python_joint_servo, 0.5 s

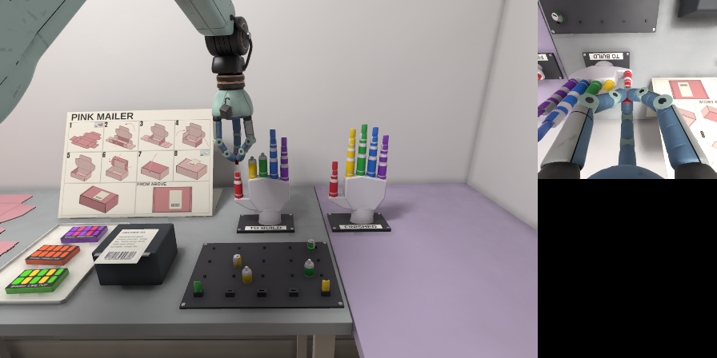R joints -16 34 76 -3 61 -72, 556 157 187, 1 0 -100, 3 100 0, 2, tips 0 -9 146, 7 4 146, -8 4 146. Torso joints 258. Base. Camera -16 -276 400, 80 48 -36, 51 -86 -3
arm.servo_j([-0.274, 0.602, 1.320, -0.051, 1.065, -1.250])
arm.gripper.move(0.002)
arm.move_thumb(0.000, -0.009, 0.146)
arm.move_index(0.007, 0.004, 0.146)
arm.move_middle(-0.008, 0.004, 0.146)
torso.move(0.258)
base.move(0.000, 0.000, 0.000)

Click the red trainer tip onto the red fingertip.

arm.servo_j([-0.274, 0.612, 1.336, -0.049, 1.036, -1.302])
arm.gripper.move(0.000)
arm.move_thumb(0.000, -0.003, 0.142)
arm.move_index(-0.002, 0.000, 0.140)
arm.move_middle(0.003, -0.002, 0.140)
